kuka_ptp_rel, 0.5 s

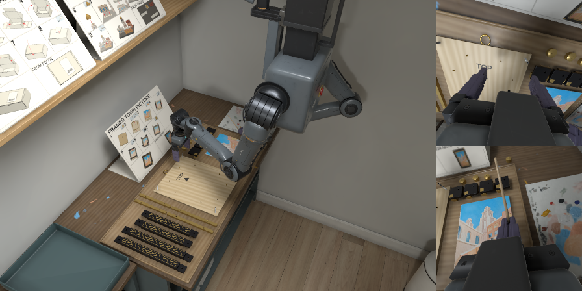R joints -51 7 -15 123 17 -21 -2, 274 -203 85, 76 0 -65, 0 -100 0, 5. L joints 10 -2 -23 91 9 -101 14, 463 91 103, 0 0 -100, 0 -100 0, 94. Torso joints 557. Base. Camera -240 1229 1370, 30 -67 -68, -90 -43 2

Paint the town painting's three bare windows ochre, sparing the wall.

R: PTP_REL {A1 -2.00, A2 0.28, A3 -0.22, A4 0.42, A5 0.26, A6 1.63, A7 0.03}
R: GRIP(0.2)
